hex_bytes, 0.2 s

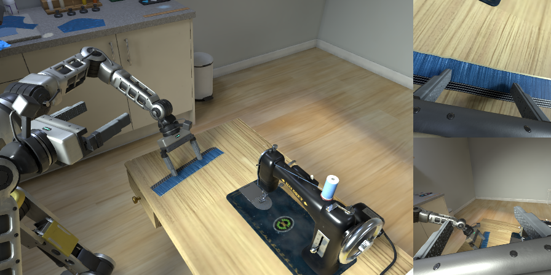R -200 341 492, 52 7 85, 85 -12 -51, 110. L -66 761 793, 40 82 -41, -71 0 -70, 106. Camera 1537, 0 63 78, 100 0 0

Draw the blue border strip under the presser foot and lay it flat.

8008008008008008000008C880289B881811746094
